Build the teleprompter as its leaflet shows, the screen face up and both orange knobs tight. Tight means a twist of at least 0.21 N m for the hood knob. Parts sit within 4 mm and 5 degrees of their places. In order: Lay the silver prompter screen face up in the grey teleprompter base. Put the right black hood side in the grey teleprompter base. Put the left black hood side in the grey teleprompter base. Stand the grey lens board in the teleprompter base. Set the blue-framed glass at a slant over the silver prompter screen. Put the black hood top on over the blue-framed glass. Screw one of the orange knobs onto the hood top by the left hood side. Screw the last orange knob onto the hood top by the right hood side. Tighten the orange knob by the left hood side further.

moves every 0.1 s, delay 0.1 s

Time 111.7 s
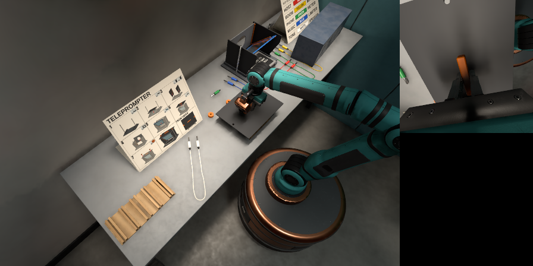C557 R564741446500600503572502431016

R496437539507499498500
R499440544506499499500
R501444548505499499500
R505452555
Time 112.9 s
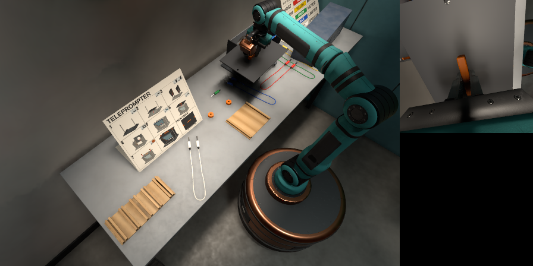C557 R570704503500600507573505432016

R514494571497501500500
R514494571
R514495570498501500500
R514497568498501500500
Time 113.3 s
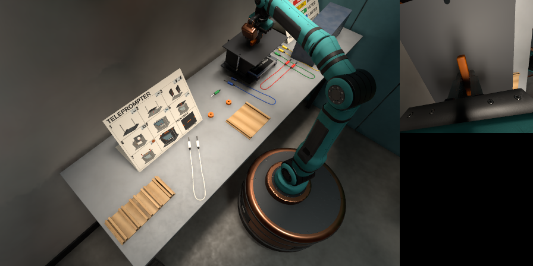C557 R575702527500600504573502431016

R513500563497501500500
R510506550
R507511534
R504509517500500500500
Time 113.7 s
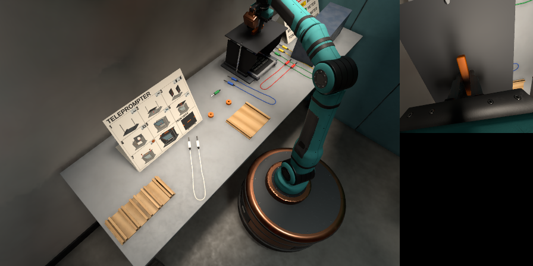C557 R579704547500600500572500431016

R502504506
hold
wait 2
R500500499
R500502499
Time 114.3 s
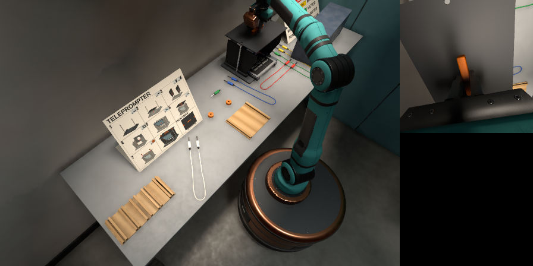C557 R579706550500600500572500431016

R500505499
R500506498
R500507498
R500506498500500500500
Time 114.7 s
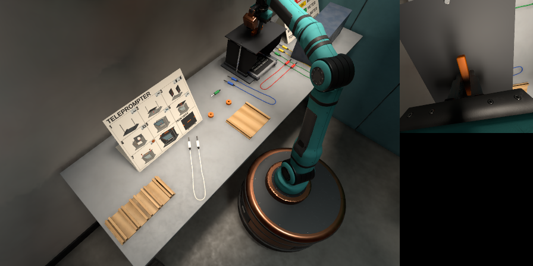C557 R579708550500600500572500431016

R500505499
R500503499
hold
hold
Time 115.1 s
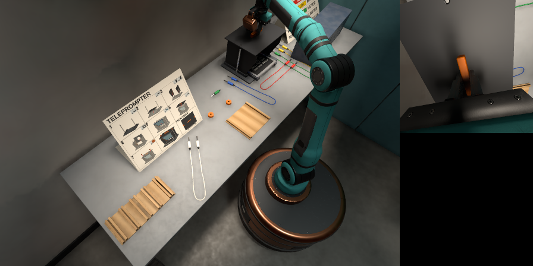C557 R579711550500600500572500431016

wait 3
R500499498
R500500498
R500502498
R501504499
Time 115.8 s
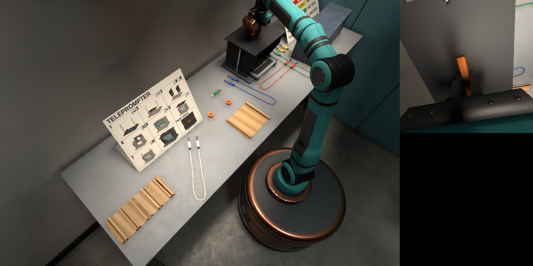C557 R579711550500600500572500431016

R501505499
R501506499
R500504499
R500502499
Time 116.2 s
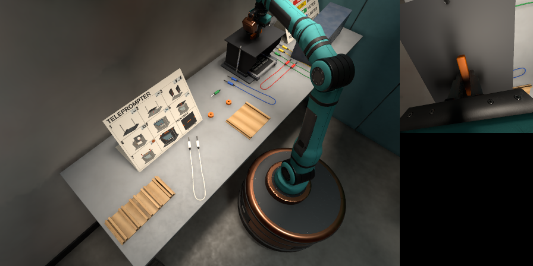C557 R579714550500600500572500431016

hold
hold
R500498498
hold
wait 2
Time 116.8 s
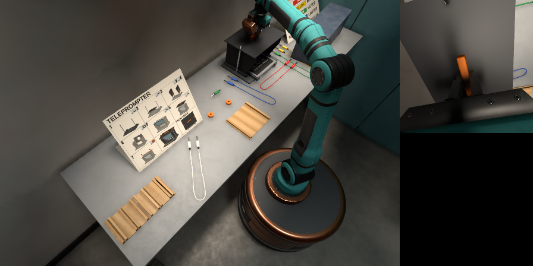C557 R579715550500600500572500431016

R501499498500500500522
hold
hold
R500499499
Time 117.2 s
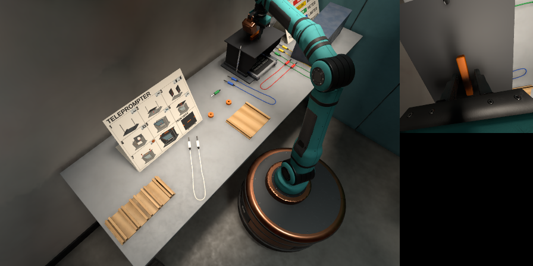C557 R579715550500600500572500431038

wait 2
R496491493500498500500
R491483486500496500500
R480480471500491500500
R470484457500487501540
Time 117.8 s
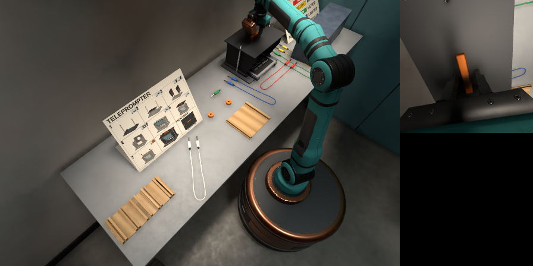C557 R578713549500600500573500432038

R463488446500483500540
R461490441500482500540
R461493440500481500530
R462496439500481500500
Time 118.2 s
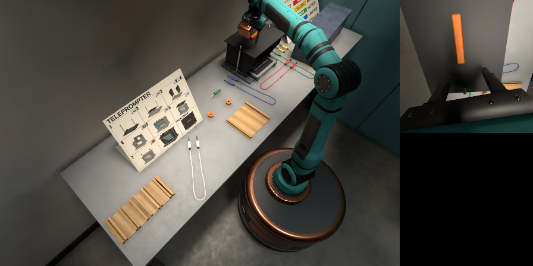C557 R567709534500600500583500445079

R463503438500481500500
R465510437500481500500
R467518438499481500500
R469523439499481500500
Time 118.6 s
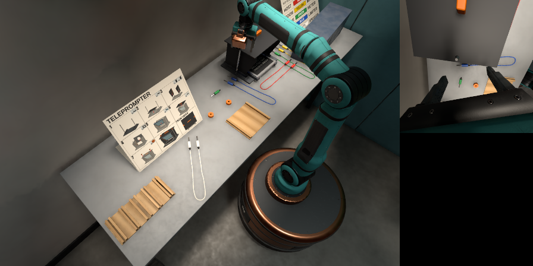C557 R555709514501600501593499464090

R470528441499482501500
R471531442499482501500
R471534443500482501500
R471535443500482501500
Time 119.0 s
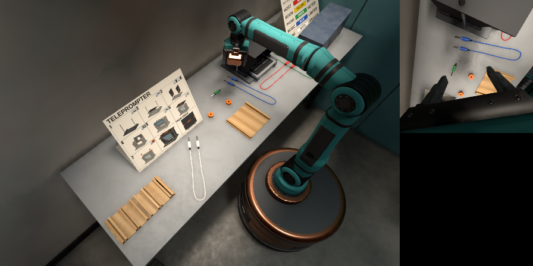C557 R544718494501600500599499485090

R471535443500482501500
R472535443499482501500
R472534443499482501500
R471534444499482501500
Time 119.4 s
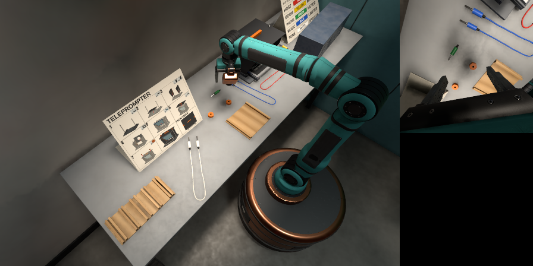C557 R534730476501600501600499505090

R471534444499482501500
R472534447500483501500
R478534457500486500500
R484531469500490500500
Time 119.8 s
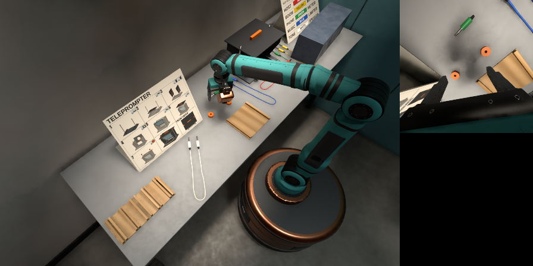C557 R525741458500600501597500526090

R492522483499494500500
R497512493
hold
hold
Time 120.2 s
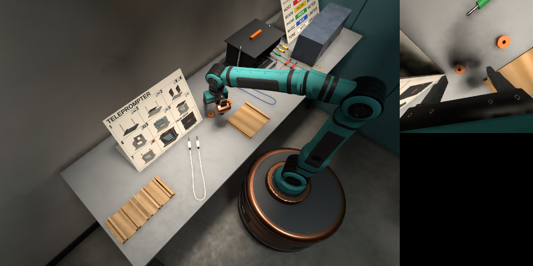C557 R521750450501600501594499535090

hold
R500506499
R501514499
R501525499
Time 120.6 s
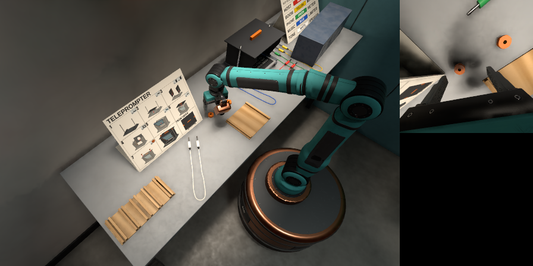C557 R520750450500600500594500535090

R501531499
R502529499
R501520499
R501510499
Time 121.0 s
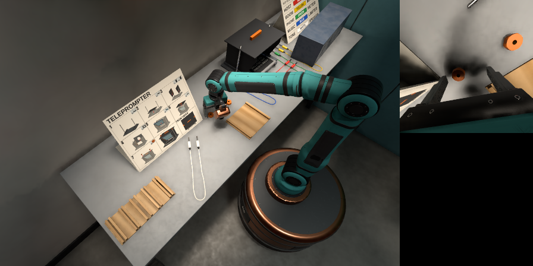C557 R520760450500600500594500535090

hold
hold
R501499500500500501460
R501499500500500501460
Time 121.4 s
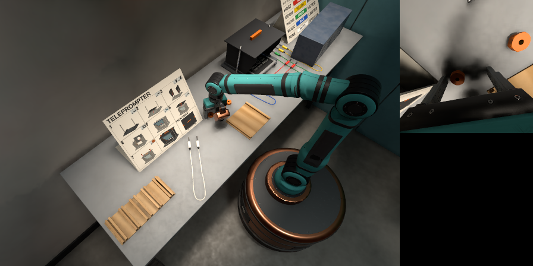C557 R521763450500600500594500535090

R501499500500500500460
R501499499500500500460
R501499499500500500477
hold
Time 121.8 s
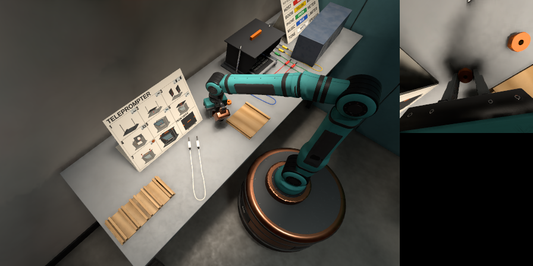C557 R521763450500600500594500535029

hold
R501495500
R500491500
R500483500
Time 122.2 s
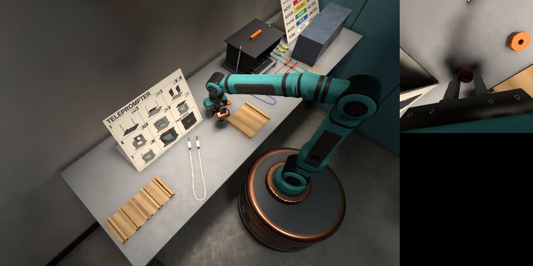C557 R521762450500600500594500535029

R501477500
R501477500
R501481499
hold
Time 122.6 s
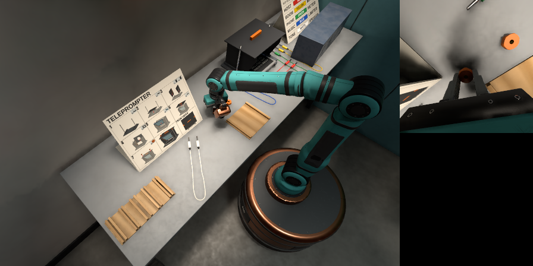C557 R521756450500600500594500535029

R500494500
hold
hold
hold
R505492508
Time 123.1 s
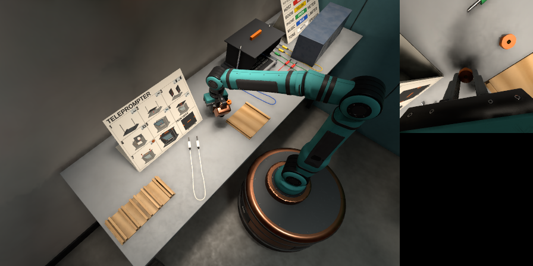C557 R521754450500600500594500535029

R510485519500501500500
R516475533
R520469542
R523464548501501500500
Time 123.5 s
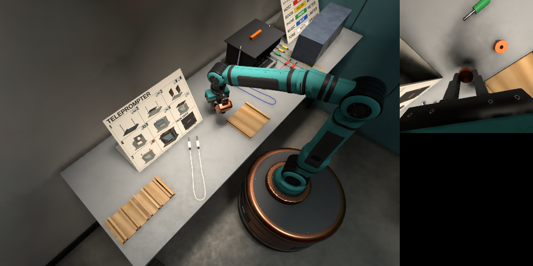C557 R523750455500600500594501534029

R524462550
R525461552501502499500
R525460552
R525461552501502499500
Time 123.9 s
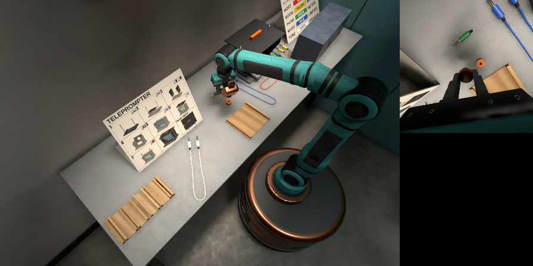C557 R530738471499600500594501533029

R525460552
R525461552501502500500
R525461552
R524461552500502500500
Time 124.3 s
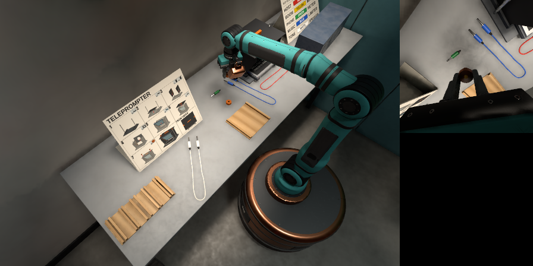C557 R539726488500600500595500532029

R525461552
R525461552501502499500
R525462552
R524463551
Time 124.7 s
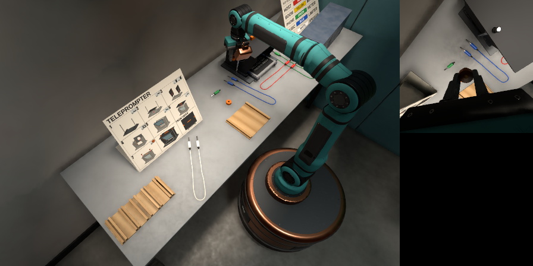C557 R547713505499600499595501530029

R523466547501501500500
R519472539500501500500
R515479530
R509487517
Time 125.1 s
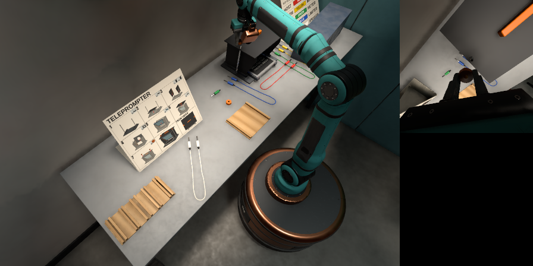C557 R554702521499600500596501529029

hold
R502497501
hold
hold
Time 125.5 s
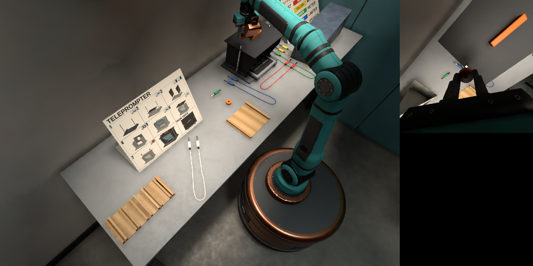C557 R557699526500600500596500528029

hold
R500502498
R500506498
R500514497
R501520497
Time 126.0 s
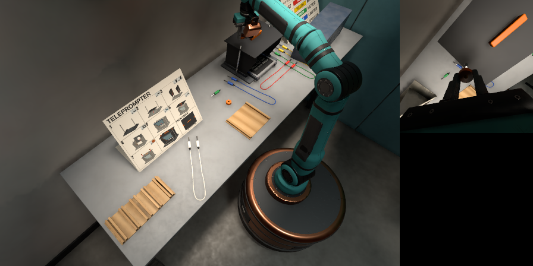C557 R557700526500600500596500528029

R501523497
R501522497
R501519497
R501514498
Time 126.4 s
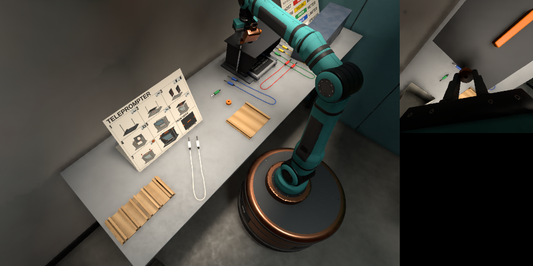C557 R557707526500600500596500528029

R501511498
R500508499
R500506499
R500504499
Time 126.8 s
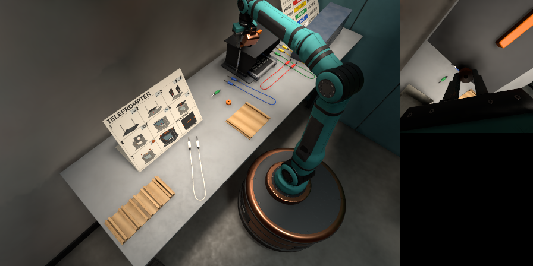C557 R557712526500600500596500528029

hold
hold
R501500499500524500500
R501500499500547500500
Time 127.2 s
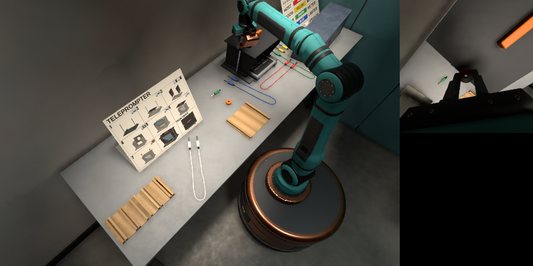C557 R557713526500600500596500528029

R501500499500566500500
R501500499500571500500
R502500499500573500500
R502500499500573500500
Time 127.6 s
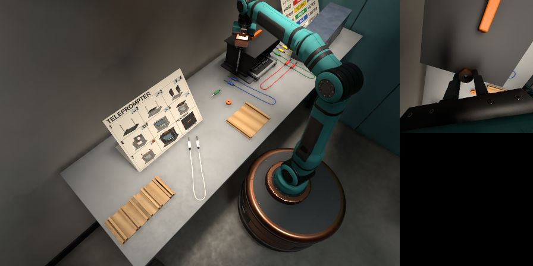C557 R556713526500600500595500469029

R503500499500573500500
R503500498500573500500
R504500498500574500500
R504500498500574500500
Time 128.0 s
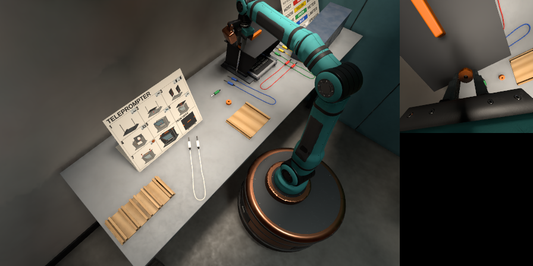C557 R556713526500600500541500409029

R504500498500574500500
R504500498500573500500
R504500497499573500500
R504500497499573500500
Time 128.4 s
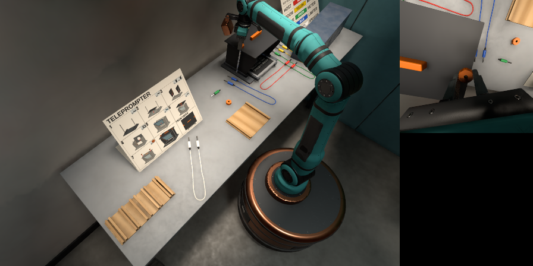C557 R556713526499600501460500409029

R503500496499573499500
R503500496499573499500
R502499496499573500500
R501499496499574500500
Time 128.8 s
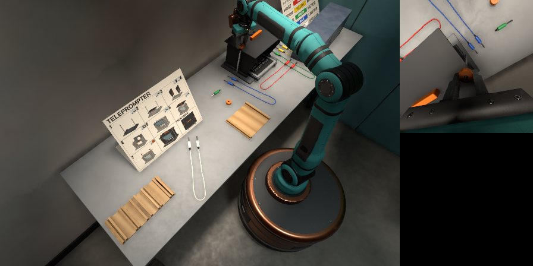C557 R557713527499600501405500468029

R501499496499574500500
R500499496499573500500
R499499496499573501500
R499499496499573501500
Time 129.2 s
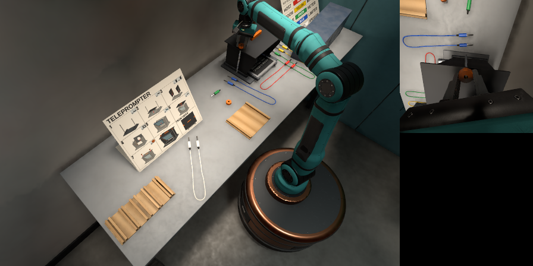C557 R557713527500600501413500549029

R498499497499573501500
R497499497499573501500
R497499498500573501500
R496499498500573502500
